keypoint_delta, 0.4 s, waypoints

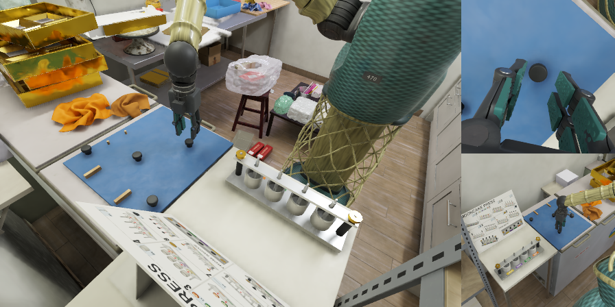R -110 481 568, 0 100 1, 96 0 -29, 39. Camera 567, 5 72 69, 100 -7 0

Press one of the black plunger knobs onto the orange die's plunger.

R499551499493501502507501497
